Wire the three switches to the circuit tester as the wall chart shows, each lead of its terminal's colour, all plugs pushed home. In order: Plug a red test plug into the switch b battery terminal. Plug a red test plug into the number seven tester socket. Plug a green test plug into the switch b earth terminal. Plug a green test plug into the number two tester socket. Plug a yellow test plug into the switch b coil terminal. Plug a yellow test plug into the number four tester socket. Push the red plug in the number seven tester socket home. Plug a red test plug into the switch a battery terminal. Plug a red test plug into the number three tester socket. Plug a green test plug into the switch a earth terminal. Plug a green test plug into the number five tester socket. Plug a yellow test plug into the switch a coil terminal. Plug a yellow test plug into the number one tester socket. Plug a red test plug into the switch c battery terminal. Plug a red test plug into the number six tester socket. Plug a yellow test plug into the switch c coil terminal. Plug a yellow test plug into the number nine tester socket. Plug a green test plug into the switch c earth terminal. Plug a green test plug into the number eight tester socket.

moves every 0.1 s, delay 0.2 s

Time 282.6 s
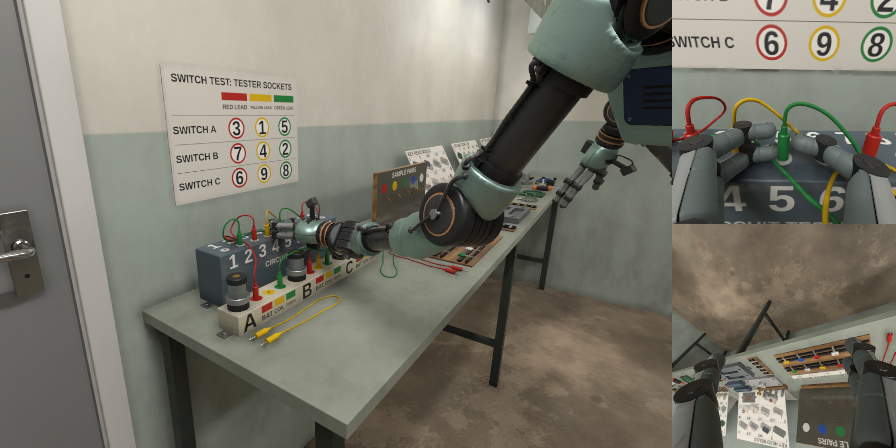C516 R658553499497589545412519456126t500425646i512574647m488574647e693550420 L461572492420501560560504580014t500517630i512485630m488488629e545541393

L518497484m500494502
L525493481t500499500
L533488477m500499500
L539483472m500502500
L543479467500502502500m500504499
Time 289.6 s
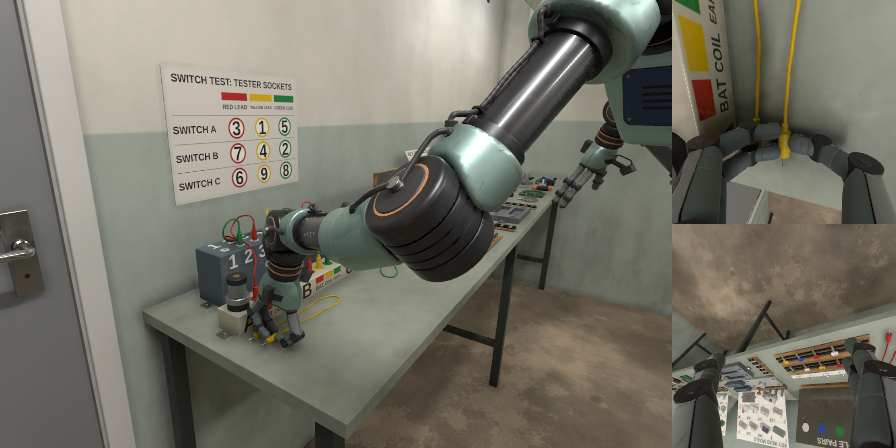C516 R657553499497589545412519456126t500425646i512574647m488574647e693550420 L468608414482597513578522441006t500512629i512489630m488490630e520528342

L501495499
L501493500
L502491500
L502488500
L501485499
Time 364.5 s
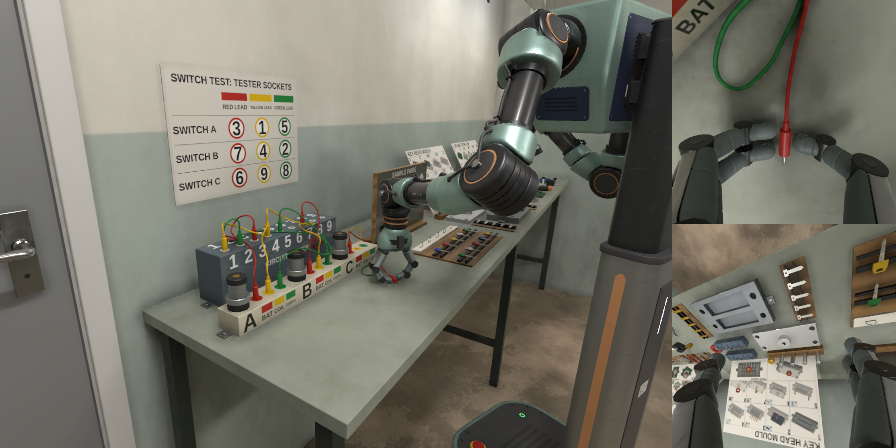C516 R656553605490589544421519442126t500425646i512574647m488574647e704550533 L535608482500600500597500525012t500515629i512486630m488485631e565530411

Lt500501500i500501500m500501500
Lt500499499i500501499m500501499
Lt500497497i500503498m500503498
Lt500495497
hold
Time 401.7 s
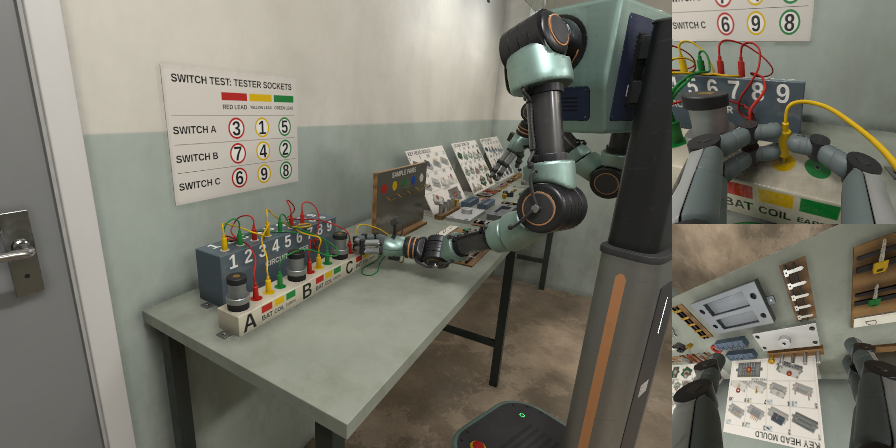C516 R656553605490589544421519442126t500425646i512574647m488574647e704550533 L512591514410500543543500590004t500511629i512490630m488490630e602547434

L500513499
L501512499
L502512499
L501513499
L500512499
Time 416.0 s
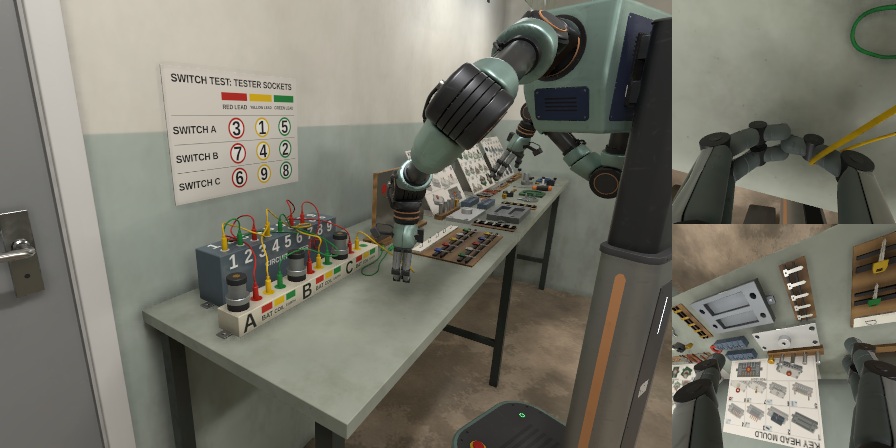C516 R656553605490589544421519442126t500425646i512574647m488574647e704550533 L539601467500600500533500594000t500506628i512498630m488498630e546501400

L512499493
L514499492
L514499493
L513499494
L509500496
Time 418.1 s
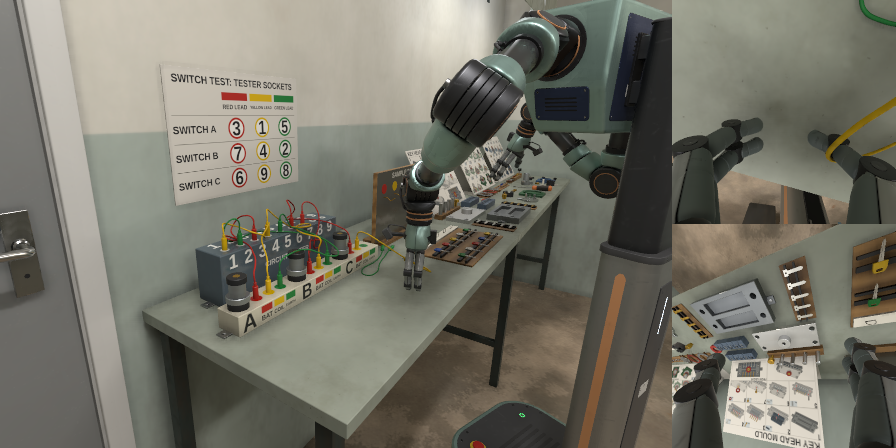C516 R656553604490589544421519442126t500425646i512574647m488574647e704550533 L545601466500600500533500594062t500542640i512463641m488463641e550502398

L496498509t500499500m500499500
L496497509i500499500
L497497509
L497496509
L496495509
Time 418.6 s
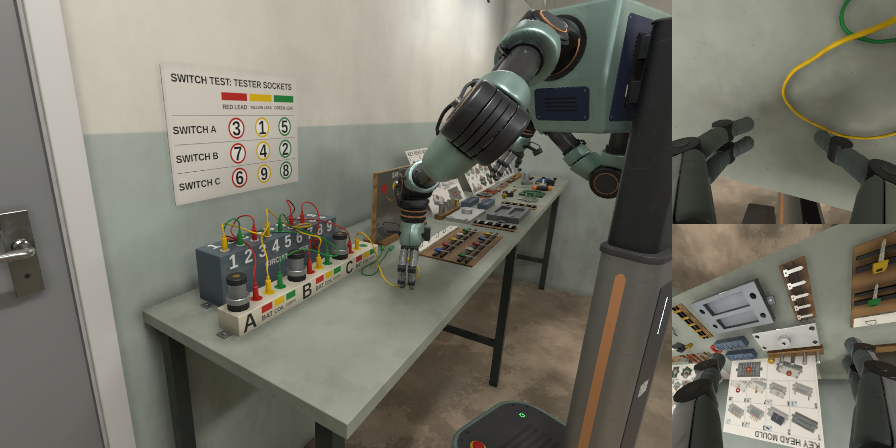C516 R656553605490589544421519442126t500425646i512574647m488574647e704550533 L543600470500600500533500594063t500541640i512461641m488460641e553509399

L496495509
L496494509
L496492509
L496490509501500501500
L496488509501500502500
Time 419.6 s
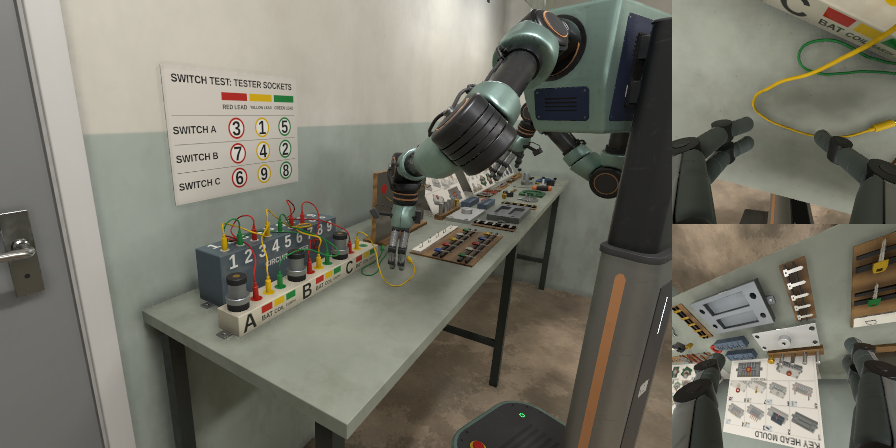C516 R656553605490589544421519442126t500425646i512574647m488574647e704550533 L538590481496600503533499594064t500541640i512460641m488460641e548509404

L503482515503500504500
L504485514502500503500
L504489512502500502500
L503493509501500502500
hold
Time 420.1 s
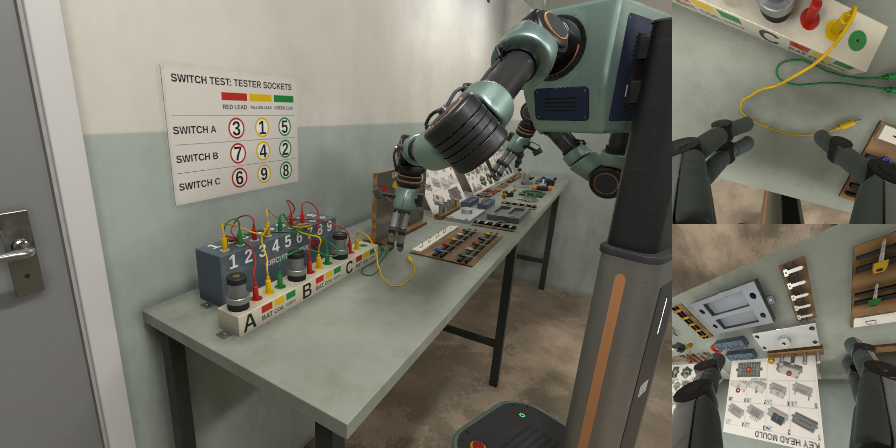C516 R656553605490589544421519442126t500425646i512574647m488574647e704550533 L539581489490599507533496594064t500541640i512460641m488460641e549514406

hold
hold
L502500500500506500500t500497497i500505493m500505493
L503500502499513501500t500491491i500512489m500512489
L503500503499518502500t500489490i500511491m500511491
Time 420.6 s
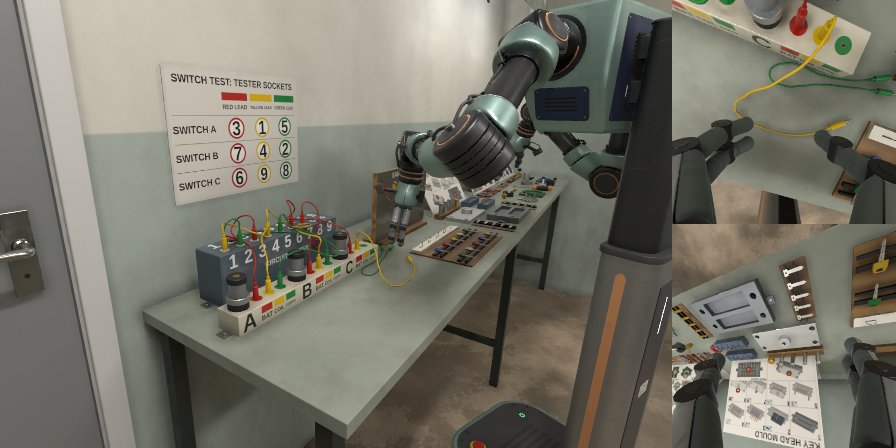C516 R656553605490589543421519442126t500425646i512574647m488574647e704550533 L539580491489599508534496594063t500541640i512461641m488460641e552517407

L503500504499522502500i500510495m500510495
L504500505498526502500t500496497i500509499m500509499
L504500506498529502500t500497499i500512500m500512500
L504500506498530503500t500497500i500505500m500505500
L504501506498531503500t500493500i500505500m500505500
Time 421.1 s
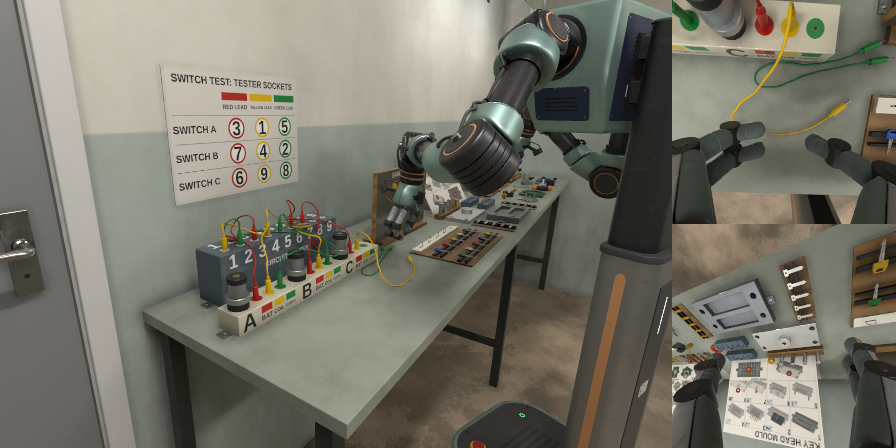C516 R656553605490589544421519442126t500425646i512574647m488574647e704550533 L541581493489599510568500573034t500529630i512477631m488477631e557523409

L505501506498532503500t500489500i500504500m500504500
L505501506498532503500t500499499i500502499m500502499
L504501506498531503500t500499500i500502500m500502500
L504501506497531503500t500497500i500501500m500501500
L505500507497531503500
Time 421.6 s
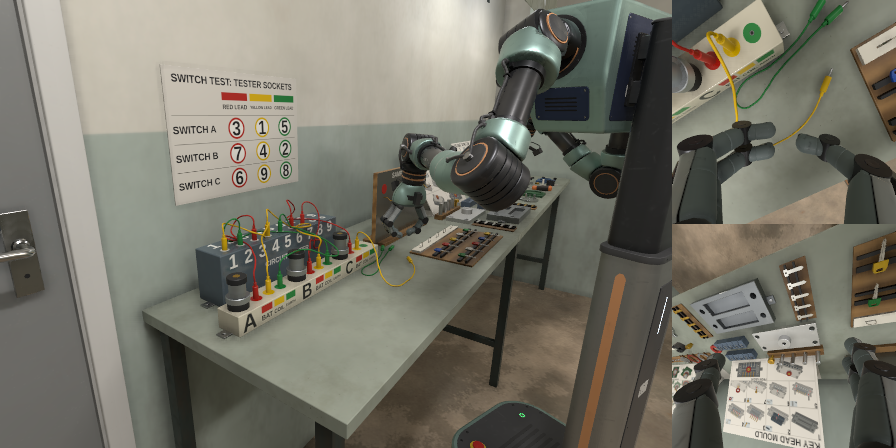C516 R656553605490589544421519442126t500425646i512574647m488574647e704550533 L543582497491599512598507518020t500522629i512484630m488484631e563530412

L505500507498531503500t500499499i500501499m500501499
L505501506498532503500t500498499i500503499m500503499
L504501506498531503500t500499500i500501500m500501500
L504500506498531503500t500497499i500502499m500502499
L504501506497532503500t500499501i500498501m500499501
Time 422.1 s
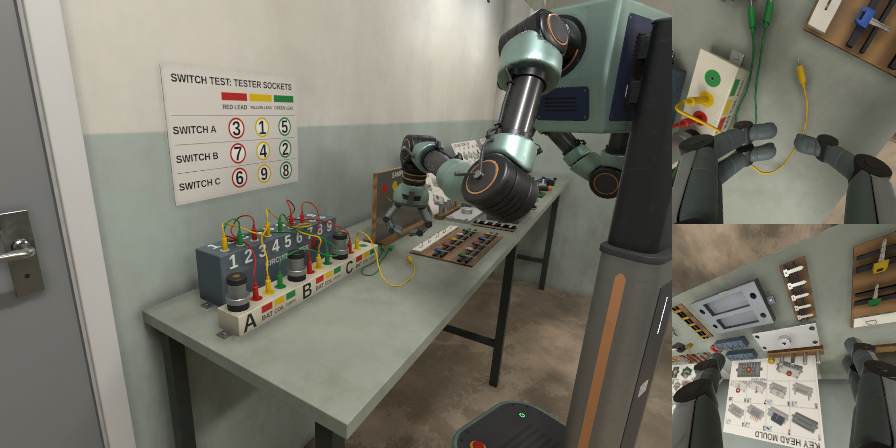C516 R656553605490589543421519442126t500425646i512574647m488574647e704550533 L545583501492599513592512462014t500518629i512487630m488486630e570536417

L504501506497531503500
L504501507498531503500t500500501
L504501507498531503500m500499500
L504500506498532503500
L504500506498532503500
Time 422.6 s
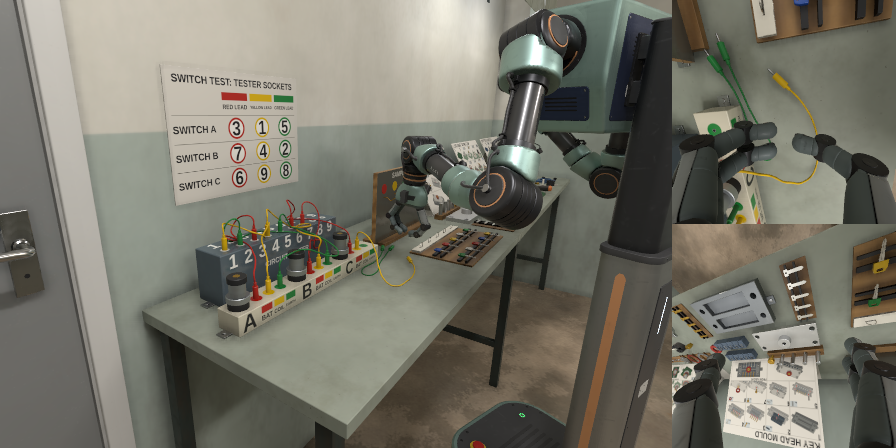C516 R656553605490589543421519442126t500425646i512574647m488574647e704550533 L547584504494599512560513421014t500517630i512485631m488486631e576542424

L505501506497532503500
L505501506498531503500
L504501506498532502500
L504501506497532502500
L504500506498532503500
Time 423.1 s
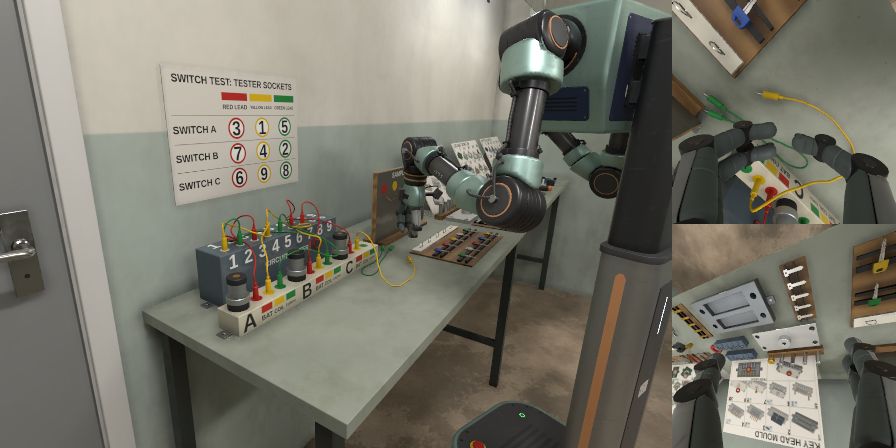C516 R656553605490589543421519442126t500425646i512574647m488574647e704550533 L549584508496599511505511401014t500516630i512485631m488485631e582546431

L504501506498532503500
L504501506498531502500
L504501506497531502500
L504501506498532502500
L504502506498531502500
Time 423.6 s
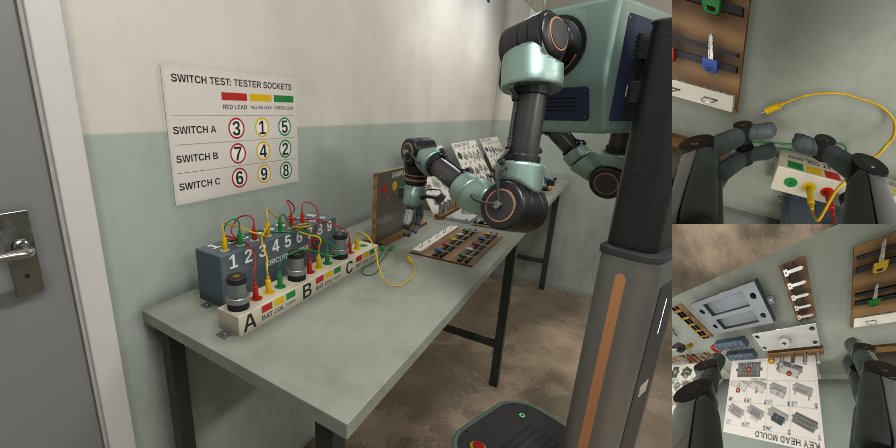C516 R656553605490589544421519442126t500425646i512574647m488574647e704550533 L551585511498600509449506414014t500516630i512485631m488485631e587549439

L503502506497531502500
L503503506497531502500
L503505506497531501500
L503507505497528500500
L503509504497525500500
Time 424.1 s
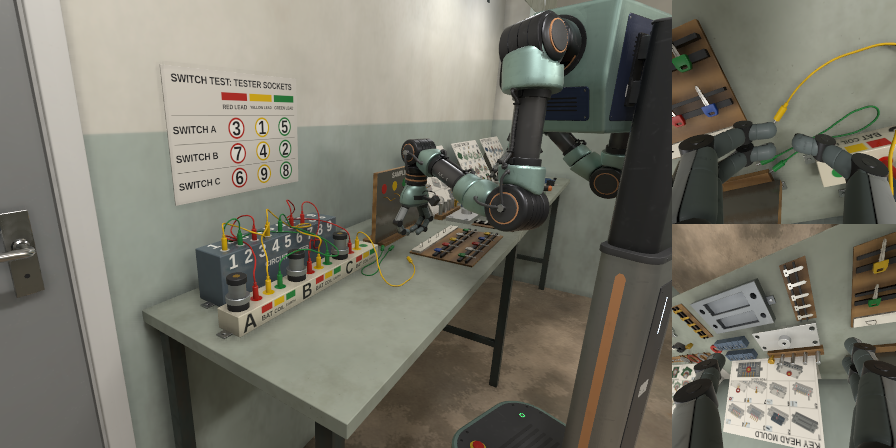C516 R656553605490589543421519442126t500425646i512574647m488574647e704550533 L552587515498600505410501456014t500516630i512485631m488485631e593550447

L503514503497520500500
L502518502498514500500
L501518501499508500500
L500514499
L500508499
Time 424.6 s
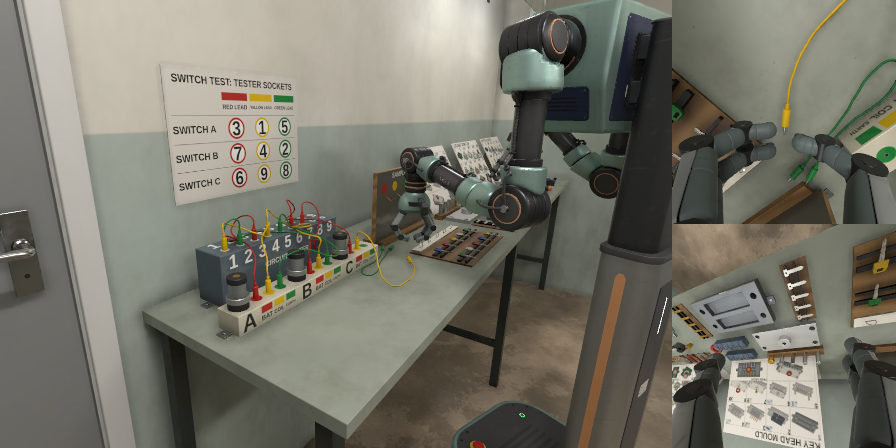C516 R656553605490589543421519442126t500425646i512574647m488574647e704550533 L554594517500600500400500492014t500516630i512485631m488485631e596551451

hold
hold
hold
hold
L500504497
L500508496
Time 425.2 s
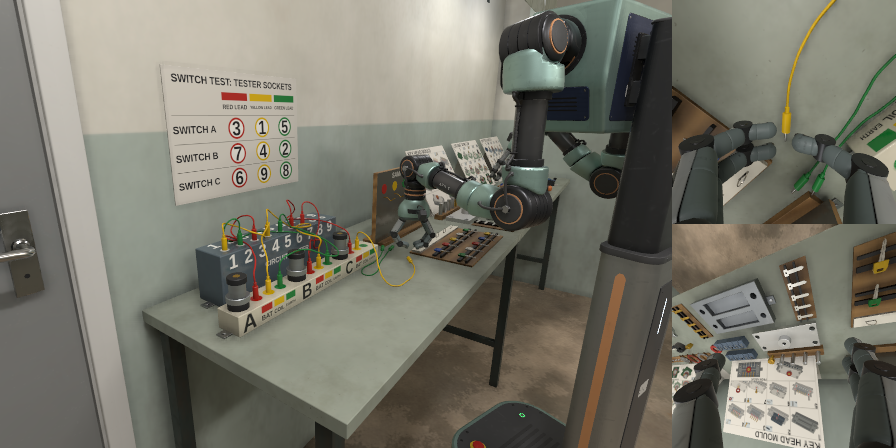C516 R656553605490589543421519442126t500425646i512574647m488574647e704550533 L554598517500600500400500493014t500516630i512485631m488485631e596551451

L500510495500499500500
L499510496
L500513497
L500515499
L501513499
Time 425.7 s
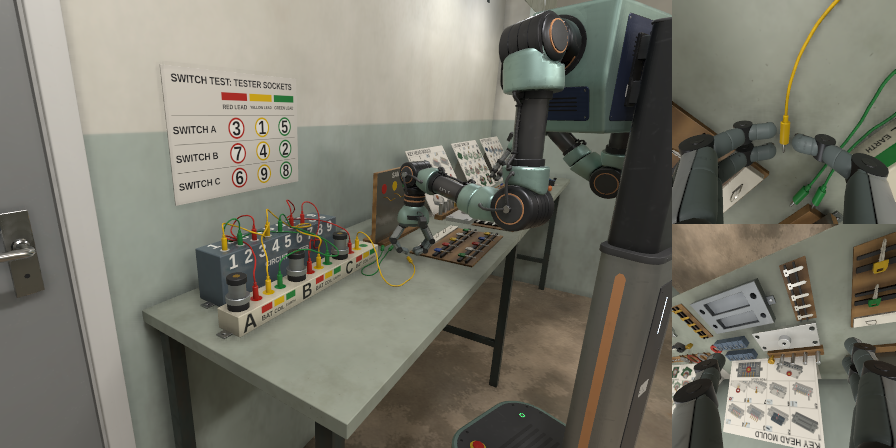C516 R656553605490589543421519442126t500425646i512574647m488574647e704550533 L553604515500600500400500492014t500516630i512485631m488485631e596551449

L501508500
L501505500
L500502499
L500500499
hold
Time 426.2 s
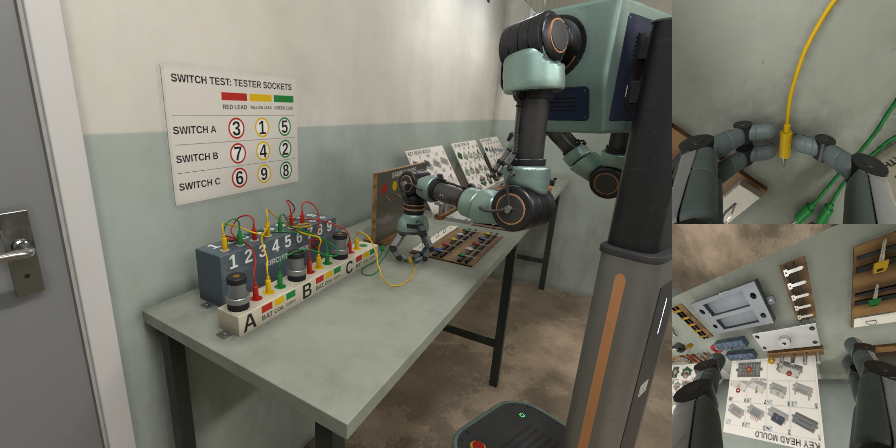C516 R656553605490589543421519442126t500425646i512574647m488574647e704550533 L553608515500600500400500492014t500516630i512485631m488485631e596551449

hold
hold
L500499500
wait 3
Lt500494500i500505500m500505500
hold
Li500506500m500505500
Lt500501500i500503500m500500499
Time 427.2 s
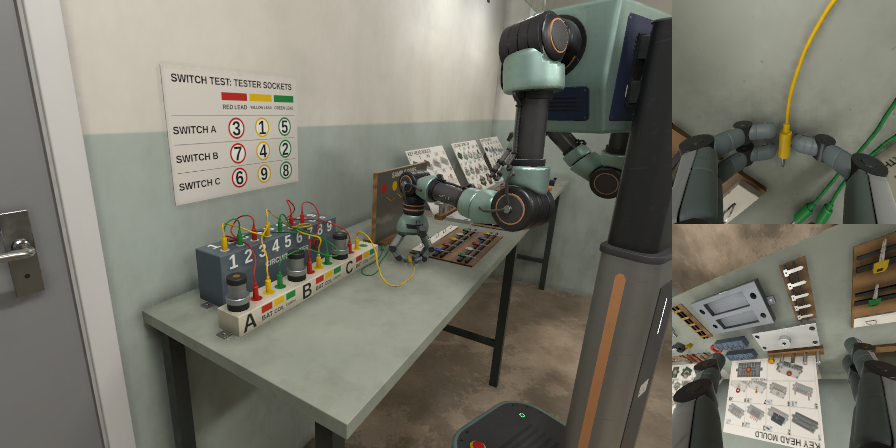C516 R656553605490589543421519442126t500425646i512574647m488574647e704550533 L553608516500600500400500492008t500513630i512488631m488488631e596551449

Lt500499498i500502498m500502498
Lt500497497i500502498m500503498
Lt500495497i500502498
Lt500497498
hold
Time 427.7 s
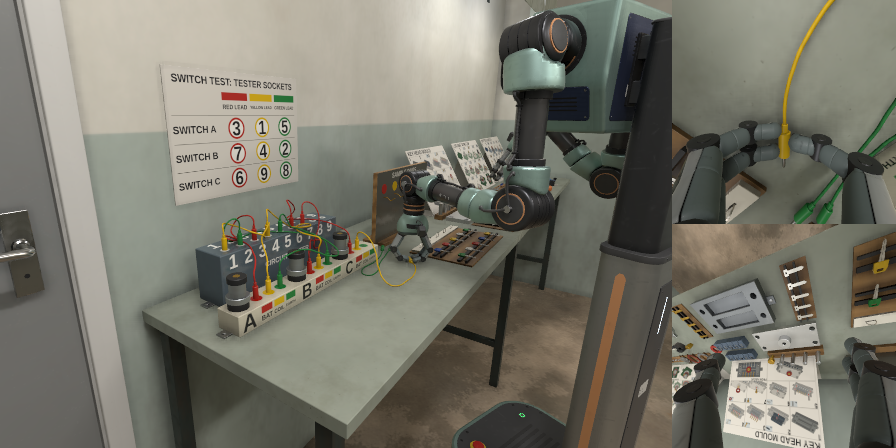C516 R656553605490589543421519442126t500425646i512574647m488574647e704550533 L553608516500600500400500492006t500513629i512489631m488489630e596551449

Lt500497498
Li500503498
L501497500
L501494500m500503499
L500490499
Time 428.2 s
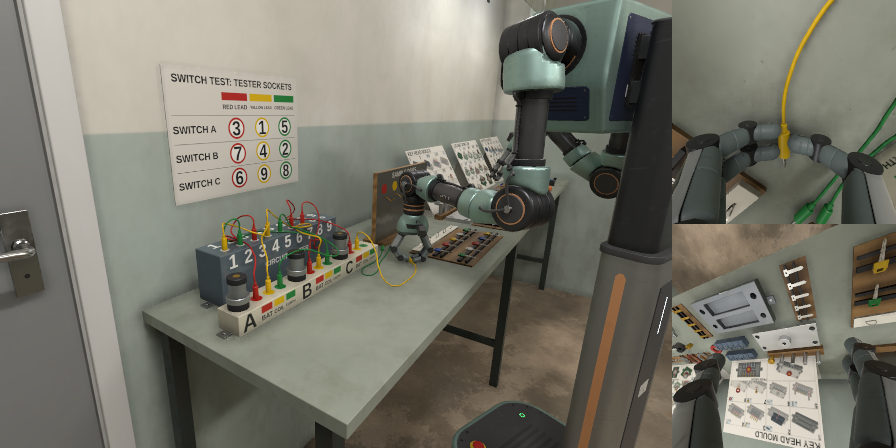C516 R656553605490589543421519442126t500425646i512574647m488574647e704550533 L553608515500600500400500492006t500512629i512489631m488489630e596551449

L500487499
L500485499t500496498
L500488500i500504498
L500493499m500503499
hold
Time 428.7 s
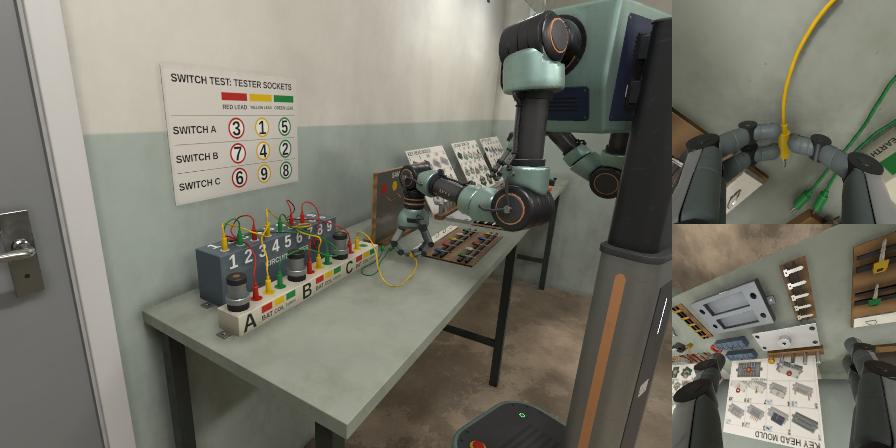C516 R656553605490589543421519442126t500425646i512574647m488574647e704550533 L553602516500600500400500492006t500512629i512489630m488489630e596551449

L501499499
Lm500504498
L500493500501499499500t500492496i500507496m500507497
L499480501502498498500t500487492i500511493m500511494
L496468503504494496500t500486491i500513493m500512494
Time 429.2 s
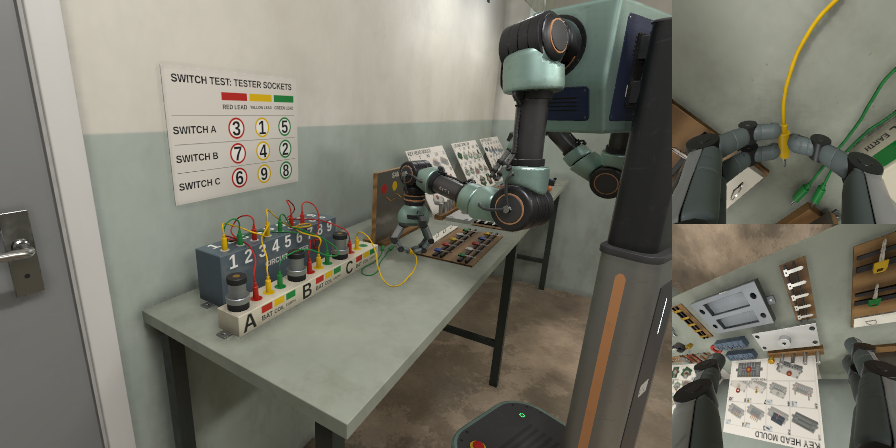C516 R656553605490589543421519442126t500425646i512574647m488574647e704550533 L553600516500600500400500492005t500512629i512489630m488490630e595551449

L492459506507488493500t500485490m500513493
L488453510511483490500
L486451512513479487500i500513492
L485451514513477485500
L486453514513476484500
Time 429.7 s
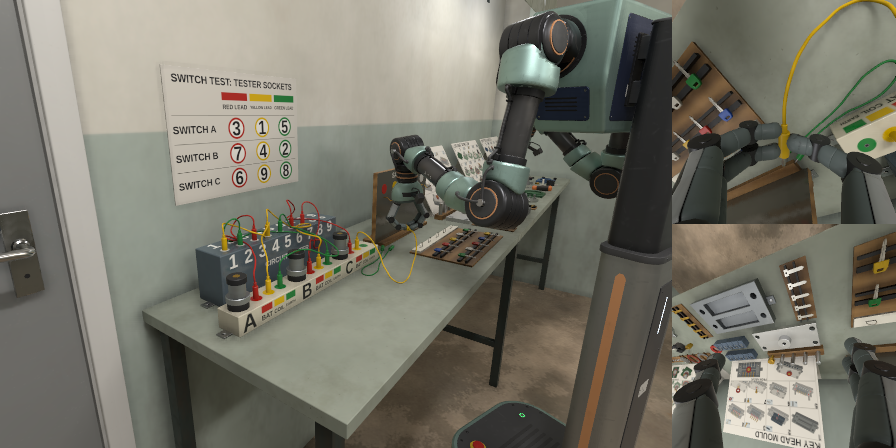C516 R656553605490589543421519442126t500425646i512574647m488574647e704550533 L548576521514597519408520466004t500511629i512490631m488490631e573547442

L486458514513475483500
L486466513512475482500
L486474513512475481500
L486483512513476481500
L486489511513476482500
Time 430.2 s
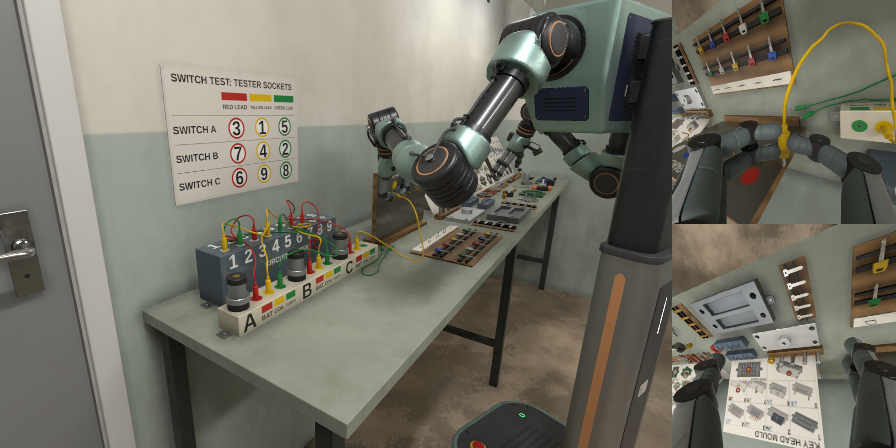C516 R656553605490589544421519442126t500425646i512574647m488574647e704550533 L541558529528583548442554439004t500511629i512490631m488490631e545527427

L486493510513475482500
L486496509513475482500
L486498508513476483500
L487499506513476484500
L488498504513476484500
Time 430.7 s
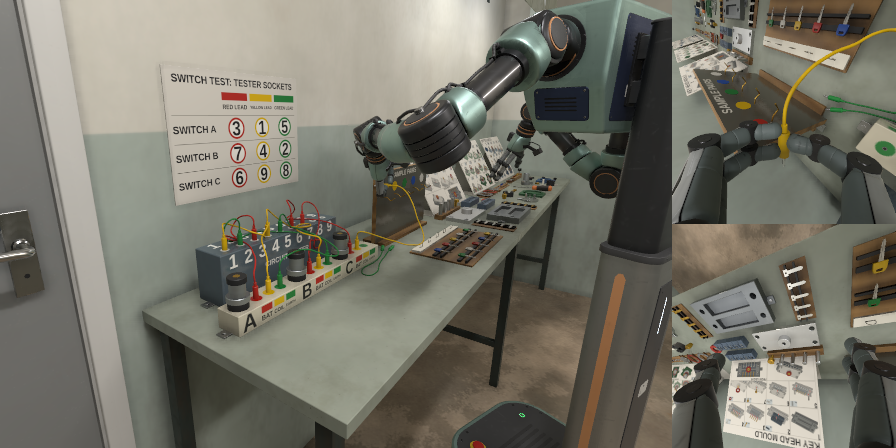C516 R656553604490589544421519442126t500425646i512574647m488574647e704550533 L534555535525563574488578438004t500511629i512490631m488490631e539511415

L489496501513476485500
L489495499514476485500
L490493496515475485500
L490492492515475486500
L489490488515475487500
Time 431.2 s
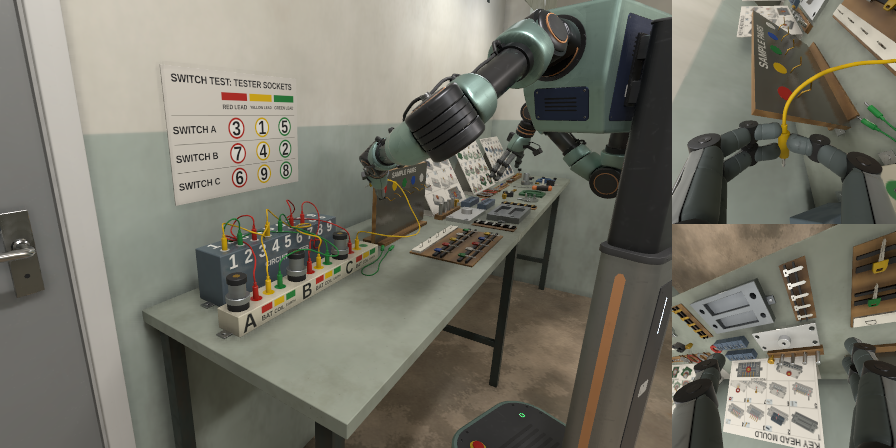C516 R656553605490589543421519442126t500425646i512574647m488574647e704550533 L526552536499535594540586468004t500511629i512490631m488490631e542507408

L488488485516477487500
L487487483517477486500
L487487484517478485500
L485489485516478484500
L485490486517479483500t500486491i500513491m500513492
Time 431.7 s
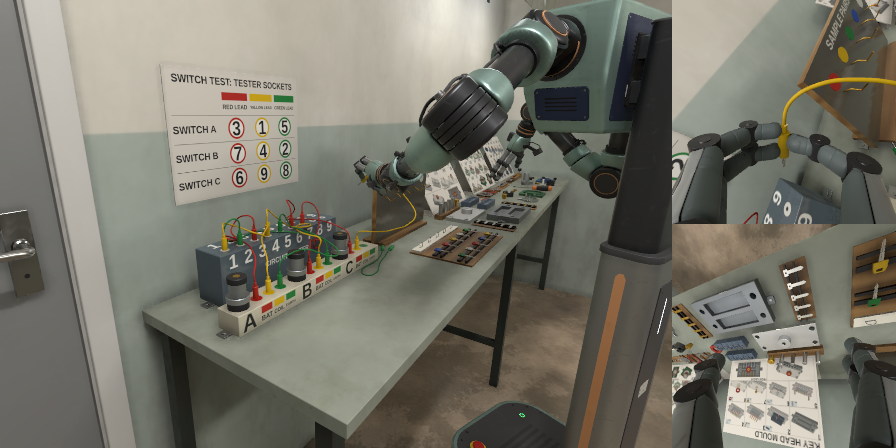C516 R656553605490589543421519442126t500425646i512574647m488574647e704550533 L519547529468515594564576510004t500511629i512490631m488490631e548506402

L485491487517480483500
L483491488518480482500
L482493490518480482500
L481497491518481483500
L477505493518482483500
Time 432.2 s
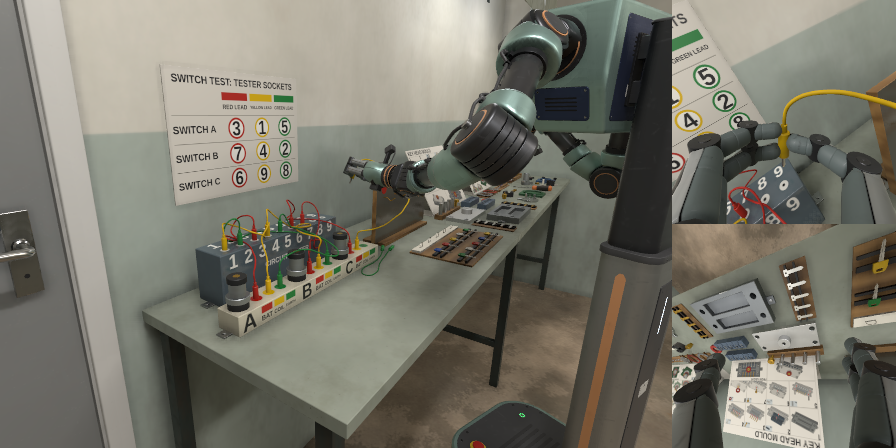C516 R656553604490589544421519442126t500425646i512574647m488574647e704550533 L508543522438504578572542555004t500511629i512490631m488490631e560518402

L470516497519482483500
L470526504516486488500
L472533510510492494500
L478534512504497497500
L484531510
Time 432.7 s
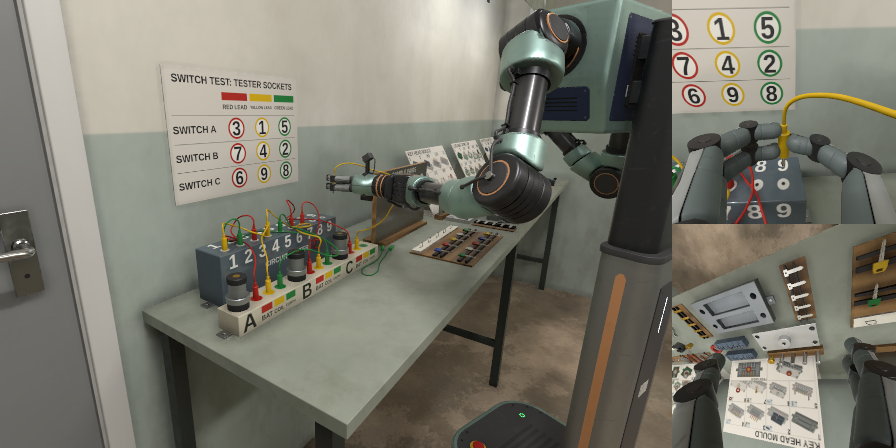C516 R656553605490589543421519442126t500425646i512574647m488574647e704550533 L493553522420501560560505580004t500511629i512490631m488490631e574537417

L489526507
L494518503
L498511501
Lt500485490i500514492
L501500499
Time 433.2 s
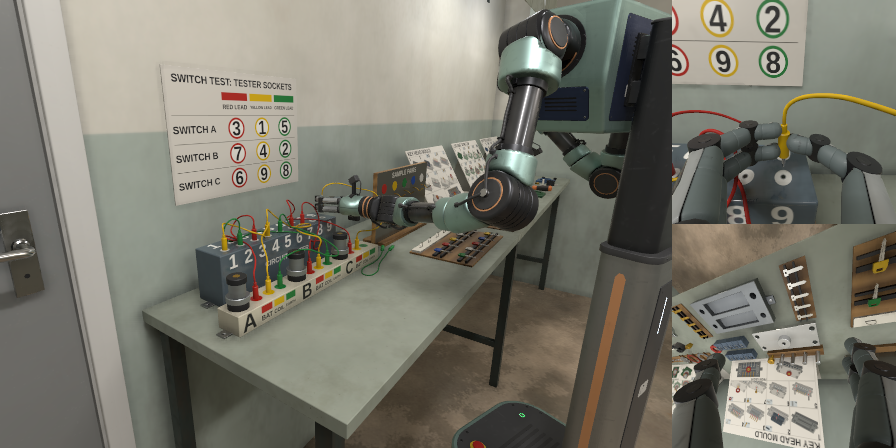C516 R656553605490589544421519442126t500425646i512574647m488574647e704550533 L487565526420502559559504580004t500511629i512490631m488490631e575543427

hold
hold
hold
hold
hold
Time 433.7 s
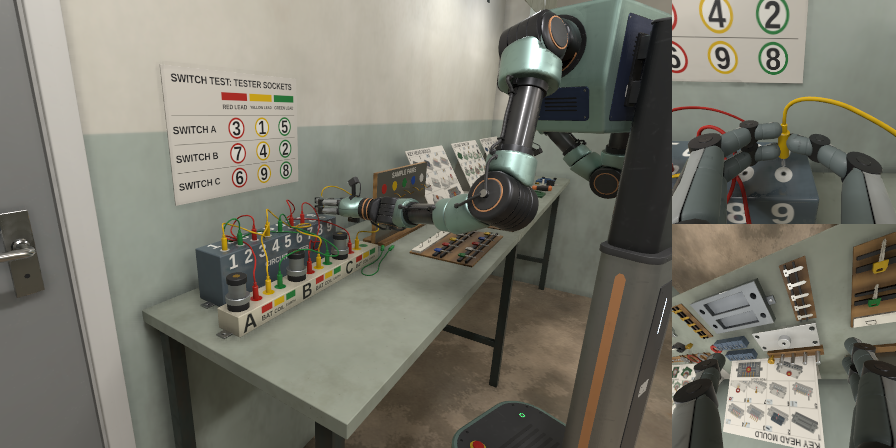C516 R656553605490589543421519442126t500425646i512574647m488574647e704550533 L487566526420502559559504580004t500511629i512490631m488489631e576543427

hold
hold
hold
hold
L501502499
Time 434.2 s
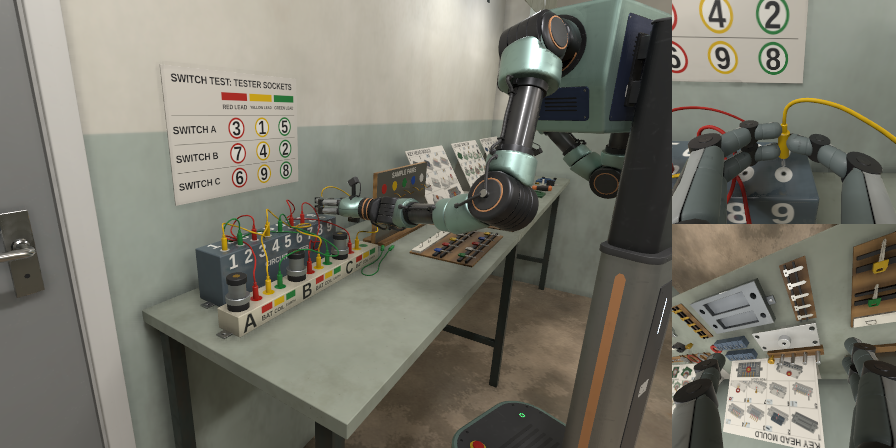C516 R656553605490589544421519442126t500425646i512574647m488574647e704550533 L487566526420502559559504580004t500511629i512490631m488489631e576543427

L502505499501500501500
L502506499
L501504499
L501502499
L501502500
